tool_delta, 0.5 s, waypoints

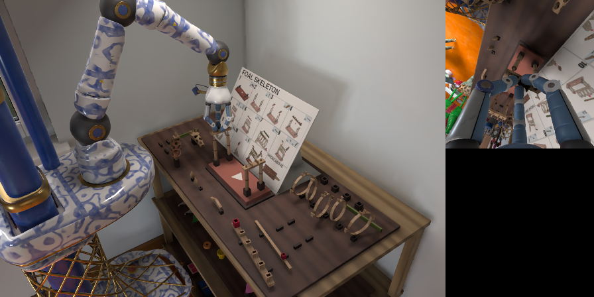R -54 640 1053, -6 98 -17, 86 13 50, 10, tips 0 -12 146, 12 5 147, -13 6 148. Base. Camera 833, -3 57 82, 100 6 0

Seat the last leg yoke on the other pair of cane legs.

R500500504497499501490t500502499i494498497m507498497 B500500500
